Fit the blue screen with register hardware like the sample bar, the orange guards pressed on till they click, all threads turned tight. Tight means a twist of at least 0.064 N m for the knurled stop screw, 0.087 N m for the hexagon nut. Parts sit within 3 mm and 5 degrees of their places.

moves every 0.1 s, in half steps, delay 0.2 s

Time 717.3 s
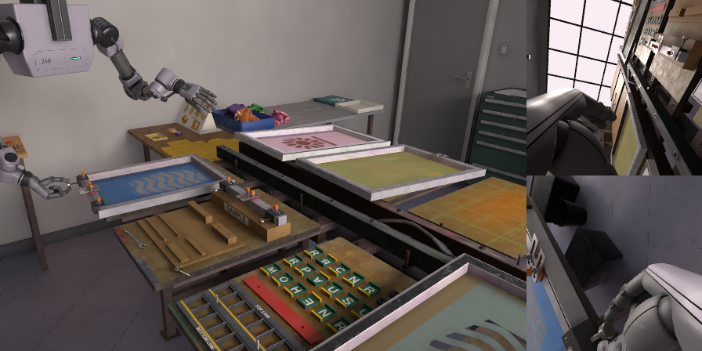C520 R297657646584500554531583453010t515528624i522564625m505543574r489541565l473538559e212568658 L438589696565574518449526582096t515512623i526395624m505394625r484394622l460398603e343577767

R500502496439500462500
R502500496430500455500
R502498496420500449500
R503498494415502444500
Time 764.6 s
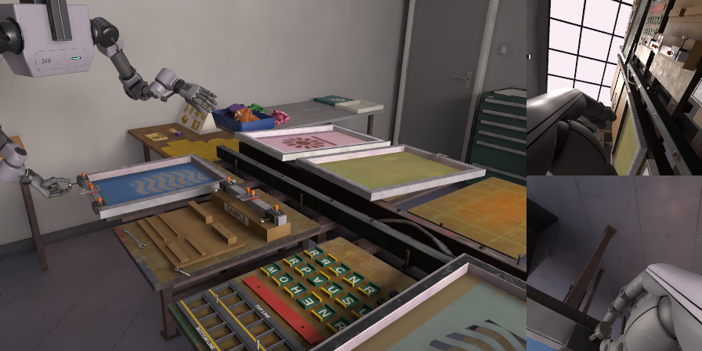C520 R298656646585500553494599509007t513530624i522559625m505545563r488543556l472540551e216571659 L438589696565574518449526582096t515512623i526395624m505394625r484394622l460398603e343577767

R500500500
Rt502501500i500504501m500498509r500498507l501498506
R500500496t502504501i500500502m500498512r500497510l501498508
R501502494502500500500m500499510
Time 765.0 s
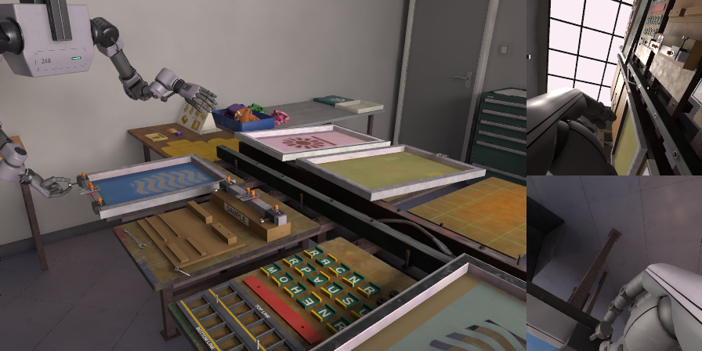C520 R298656646585500553496600507008t513529624i522560624m505545563r488543556l472540551e216571659 L438589696565574518449526582096t515512623i526395624m505394625r484394622l460398603e343577767

R503502494t501504500i500497500
R502502498504500502500t501501500i500495500r500500502
R500500498506500505500i499494500
R500500498509500507500
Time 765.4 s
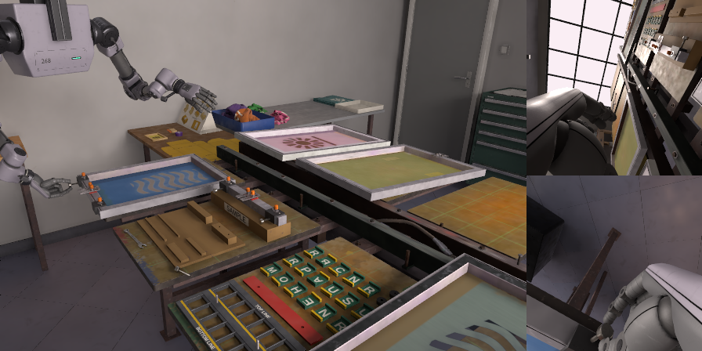C520 R298656645585500553495600508006t514531625i522561626m505543574r489540565l473538559e216571658 L438589696565574518449526582096t515512623i526395624m505394625r484394622l460398603e343577767

R500500500517498512500t502510497i499493497r500500499
R502498500527500516500t503520494i499484493m500500497r500500497l500500498
R502498500530500519500t503521493i499484492
R500498500532500519500t504522492i498482491m500500497r500500497l500500497
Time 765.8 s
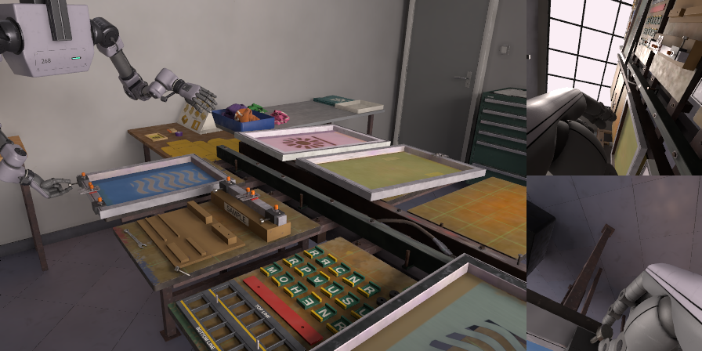C520 R298657645585500553490598515005t514531625i521558626m505543574r489540566l473538559e216572657 L438589696565574518449526582096t515512623i526395624m505394625r484394622l460398603e343577767

R500500500532498521500t505520493m500500497r500500497
R500500500532498521500t506513496i499488495m500500497l500500498
R500500500521500514500m500500497r500500497l500500498
R498500500510500505500m500500497r500500497l500500498
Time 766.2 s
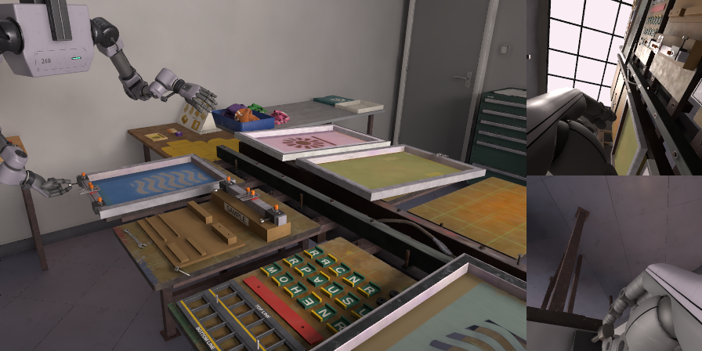C520 R298656645585500553477590536001t511534624i521557625m505543570r489540562l473538556e218575652 L438589696565574518449526582096t515512623i526395624m505394625r484394622l460398603e343577767

Rt508515495i499486494m500500497l500501498
Rt509519494i499483493m500500497r500501497l500501498
Rt508523492i498480491m500500497l500501498
R500500498513500509500t509525490i498477489m500501498l500501498
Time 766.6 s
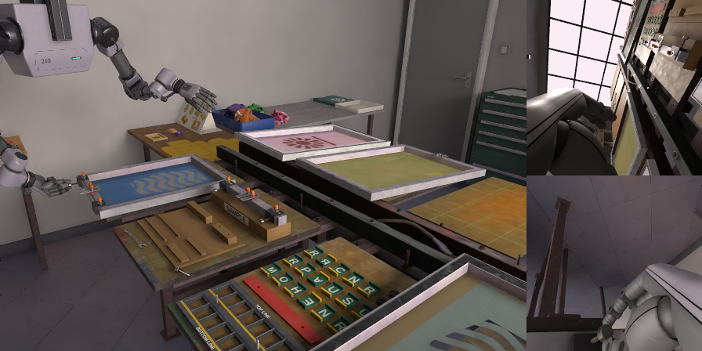C520 R298656646585500553472585545002t511533624i521557625m505544566r489540559l473538554e219577650 L438589696565574518449526582096t515512623i526395624m505394625r484394622l460398603e343577767

R502498498528500519500t509528489i498475487m500501498r500501499
R502498498540500526500m500501499r500502499l500501499
R500498498542500526500t511527489
R500500498530500519500
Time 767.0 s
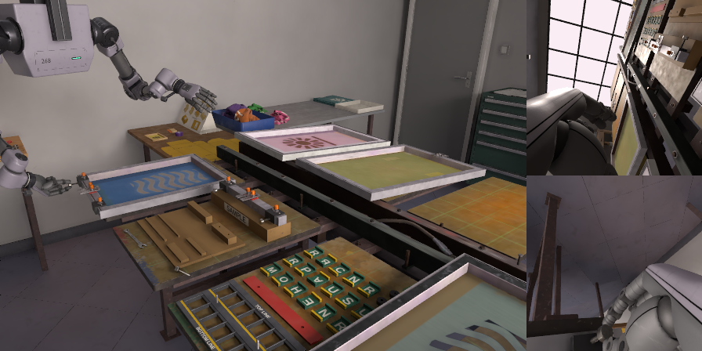C520 R298656646585500553467579552001t510535624i521556625m505544563r488541557l472539551e220578648 L438589696565574518449526582096t515512623i526395624m505394625r484394622l460398603e343577767

hold
hold
Rt512522491i498479489
Rt505510497i499491496
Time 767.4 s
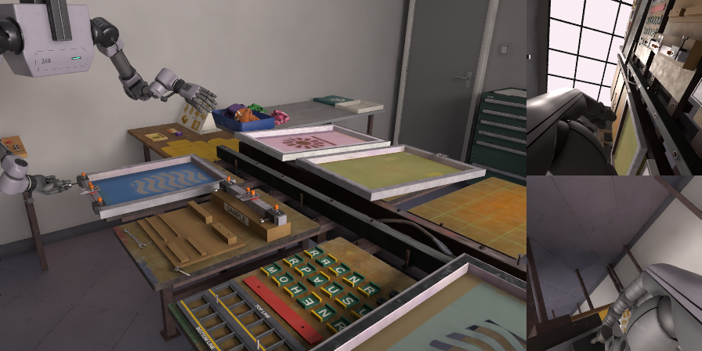C520 R298656646585500553458561567000t509536623i521555625m505545563r488543556l472540551e222582643 L438589696565574518449526582096t515512623i526395624m505394625r484394622l460398603e343577767

Rt500499500i500501500
R502500498
Ri500501500
Rt501500500
Rt501498500i500501500
Rt503493500i501506500m500499502r500499502l500499502
Rt506489500i501511500m500499506r500499505l500499504
R500500500t507491500m500498507r500499505l501498505
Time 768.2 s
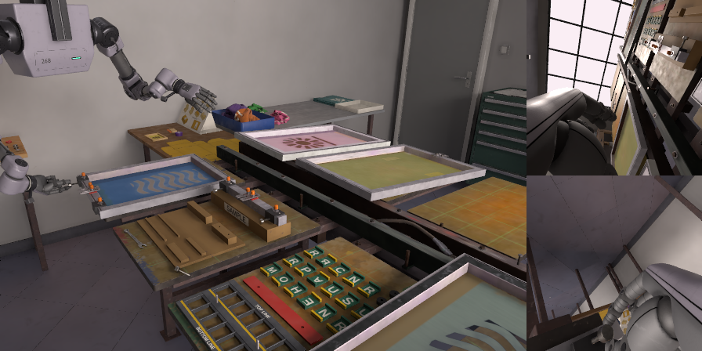C520 R298656645585500553458562567004t508533623i521558625m505545563r488543556l472540551e222582643 L438589696565574518449526582096t515512623i526395624m505394625r484394622l460398603e343577767

Rt504496501i500505501m500499507r500499505l500498505
Rt502500501m500500505r500499505l500499504
Rm500501504r500499505l500500503
hold
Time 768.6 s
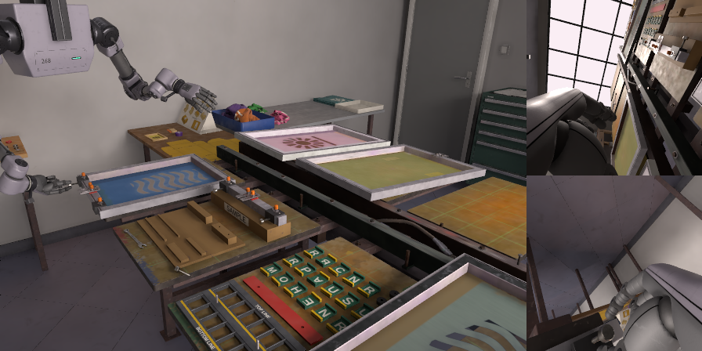C520 R298656645585500553458562567017t514524624i522568626m505543571r489541562l473538557e222582643 L438589696565574518449526582096t515512623i526395624m505394625r484394622l460398603e343577767

R498500500
R485498491
R470492481
R468466479
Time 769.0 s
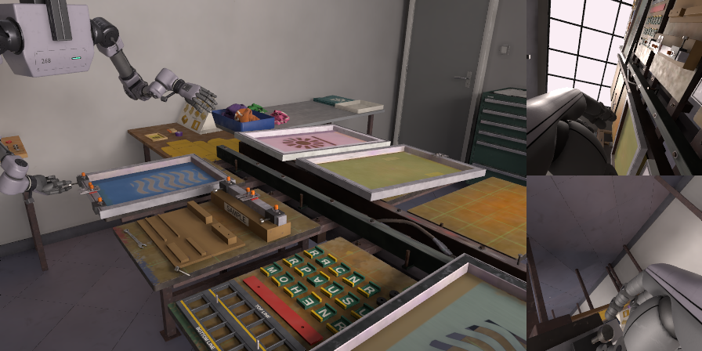C520 R298656645585500553458562567016t515525624i522568626m505544574r489540566l473538559e222582643 L438589696565574518449526582096t515512623i526395624m505394625r484394622l460398603e343577767

R481434488
R494410497
R498406500
R500416500
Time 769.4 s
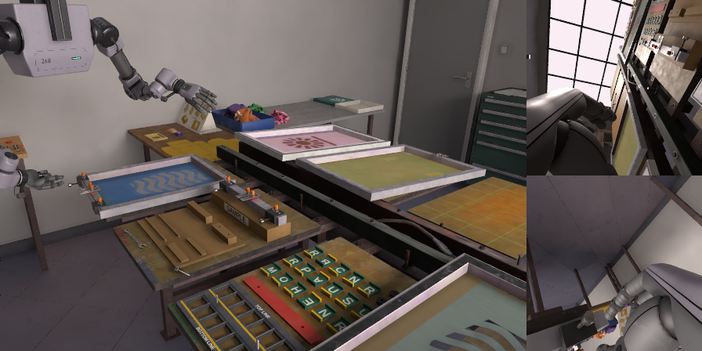C520 R293647642585501553458562566016t515525624i522568626m505544574r489540566l473538559e214577639 L438589696565574518449526582096t515512623i526395624m505394625r484394622l460398603e343577767

R500436500
R502464500
hold
hold
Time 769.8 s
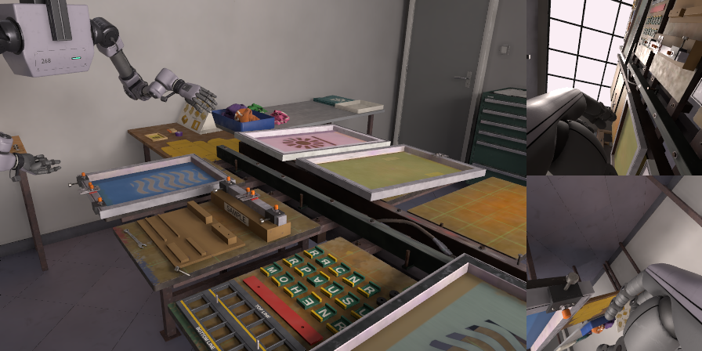C520 R293631642585501553457562566016t515525624i522568626m505544574r489540566l473538559e204569637 L438589696565574518449526582096t515512623i526395624m505394625r484394622l460398603e343577767

hold
R500500500
hold
B504502500
B511504500
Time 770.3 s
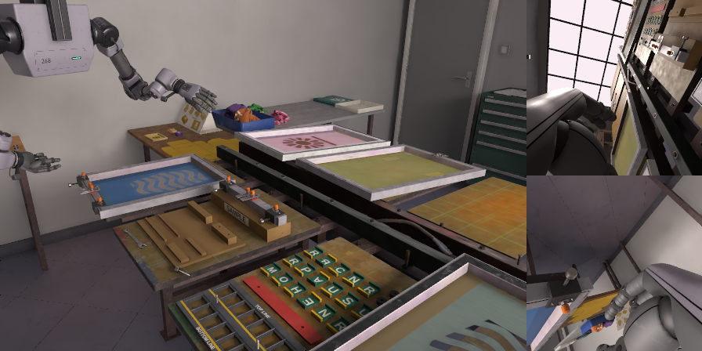C520 R293630642585500553458562567016t515525624i522568626m505544574r489540566l473538559e203568636 L438589696565574518449526582096t515512623i526395624m505394625r484394622l460398603e343577767

B521508500
B531511500
B541515500
B549517500
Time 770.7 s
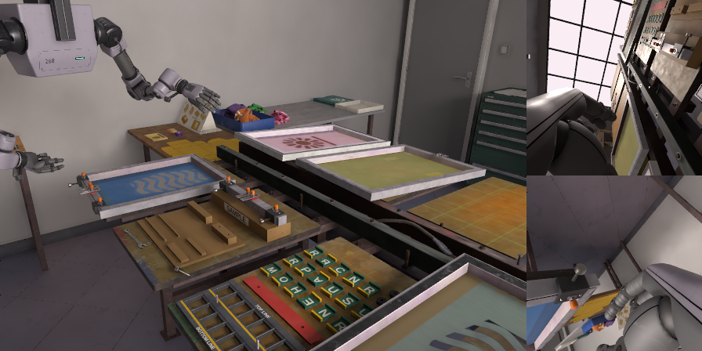C520 R298630641585500553458561567016t515525624i522568626m505544574r489540566l473538559e207568635 L443589694565574518449526582096t515512623i526395624m505394625r484394622l460398603e347577766

B556520500
B561522500
B565523500
B566523500
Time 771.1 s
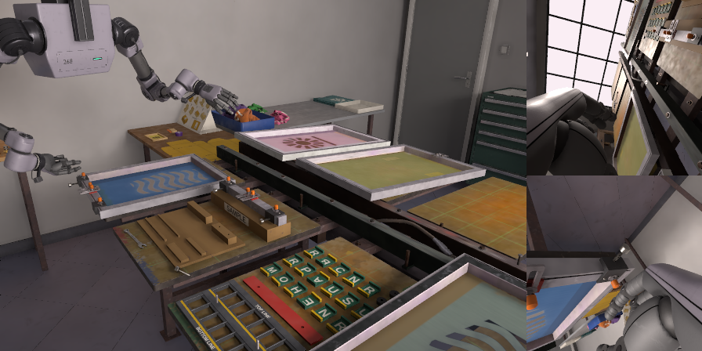C520 R319630634585500553458561567016t515525624i522568626m505544574r489540566l473538559e227568629 L464589688565574518449526582096t515512623i526395624m505394625r484394622l460398603e366577760

B568524500
B568524500
B564523500
B562522500
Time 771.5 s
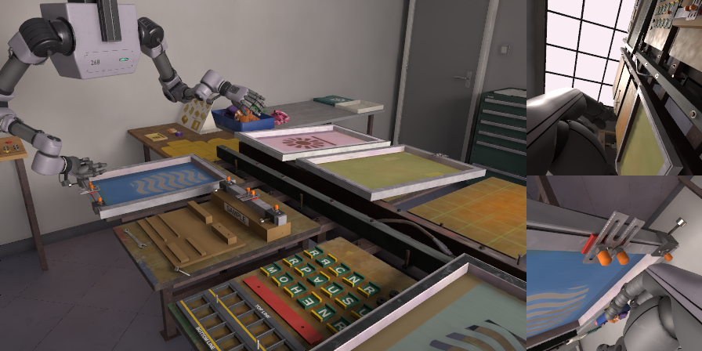C520 R348630626585500553458562567016t515525624i522568626m505544574r489540566l473538559e255568621 L493589680565573518449526582096t515512623i526395624m505394625r484394622l460398603e394577752

B556520500
B549518500
B542515500
B534512500
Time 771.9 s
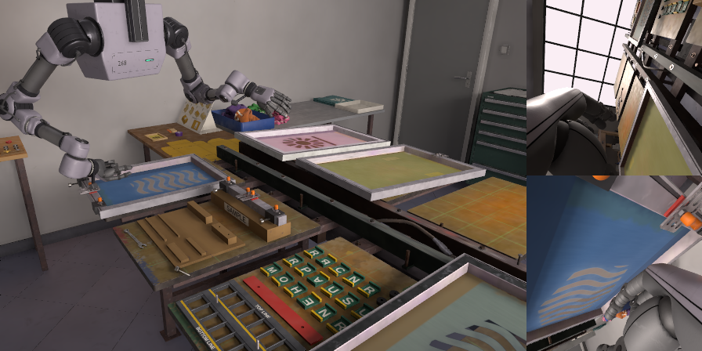C520 R373630618585500553458562567016t515525624i522568626m505544574r489540566l473538559e281568613 L518589672565574518449526582096t515512623i526395624m505394625r484394622l460398603e421577744

B525509500
B514505500
hold
hold
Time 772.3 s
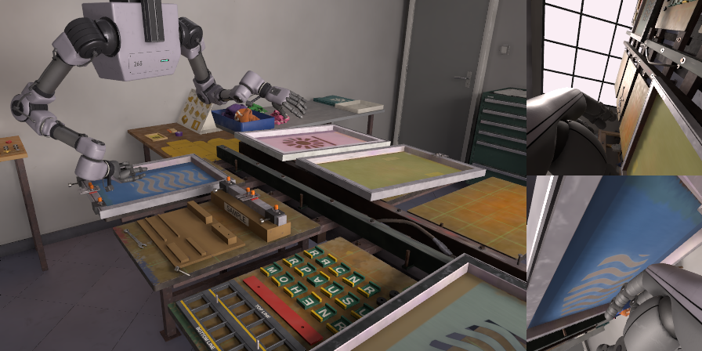C520 R387630615585500553458562567016t515525624i522568626m505544574r489540566l473538559e296568609 L532589669565574518449526582096t515512623i526395624m505394625r484394622l460398603e436577740

hold
hold
hold
hold
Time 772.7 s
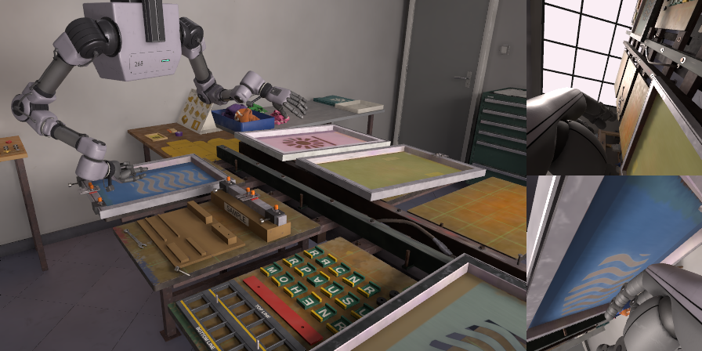C520 R387630615585500553458562567016t515525624i522568626m505544574r489540566l473538559e297568608 L532589669565574518449526582096t515512623i526395624m505394625r484394622l460398603e437577739

R508500481486494495500
R518502457473488491500
R532502431455480486500
R540504413443476483500
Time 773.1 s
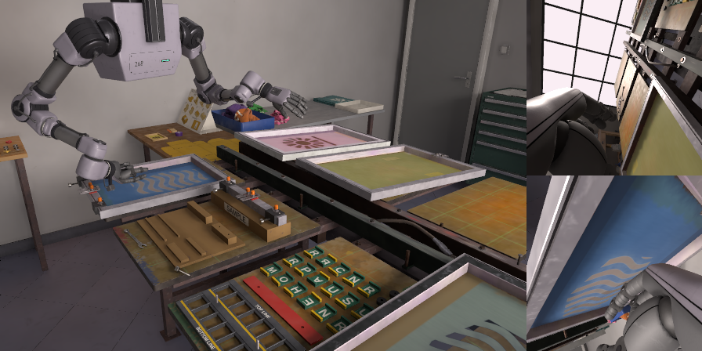C520 R388630612583502555458566562016t515525624i522568626m505544574r489540566l473538559e297568608 L532589669565574518449526582096t515512623i526395624m505394625r484394622l460398603e437577739

R543502402437476482500
R545502398437480484500
R545502398439484488500
R547504398441488491500
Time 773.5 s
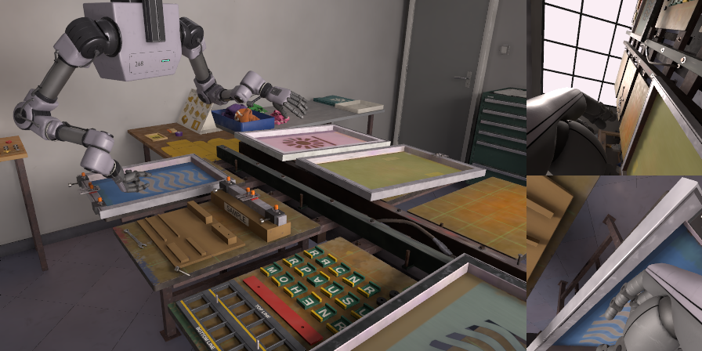C520 R395632595574517565459588524016t515525624i522568626m505544574r489540566l473538559e302573601 L532589668565574518449526582096t515512623i526395624m505394625r484394622l460398603e437577739

R545504400444490493500
R545504398446492495500
R545504398450496499500
R545504400452498502500
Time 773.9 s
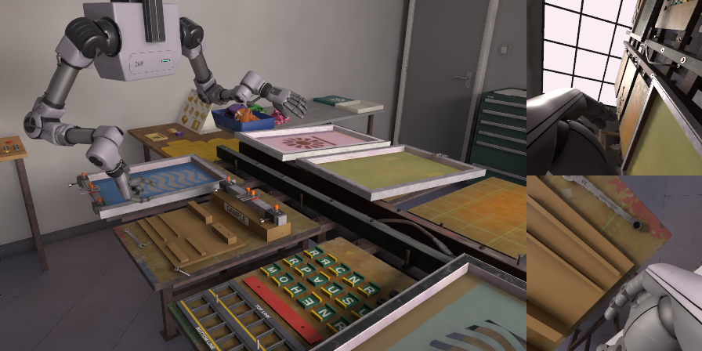C520 R404633573570538561465592483016t515525624i522568626m505544574r489540566l473538559e311581597 L532589668565574518449526582096t515512623i526395624m505394625r484394622l460398603e437577739

R547504400453500506500
R547504402457500510500
R547504402459500512500
R547504400461500514500
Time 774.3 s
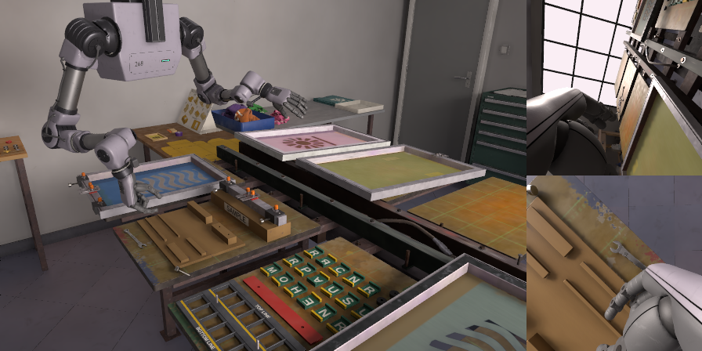C520 R413634552567557547464581453016t515525624i522568626m505544574r489540566l473538559e325589596 L532589668565574518449526582096t515512623i526395624m505394625r484394622l460398603e437577739

R547506400462500519500
R549506400466500525500
R549506402469498531500
R551506400473498536500
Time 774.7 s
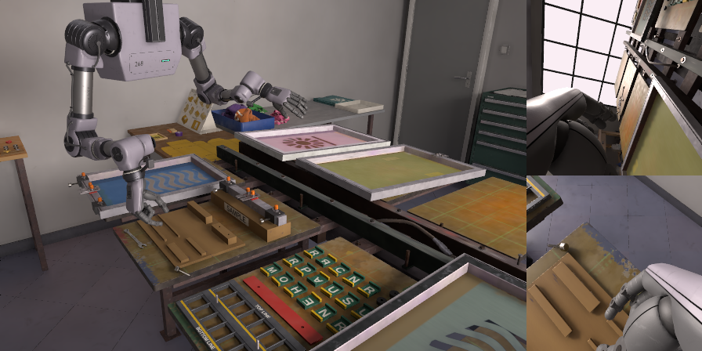C520 R422636531559575530456561433016t515525624i522568626m505544574r489540566l473538559e344595593 L532589668565574518449526582096t515512623i526395624m505394625r484394622l460398603e437577739

R554506396478496544500
R553506400483494551500
R551504406487492553500
R546506418491492549500
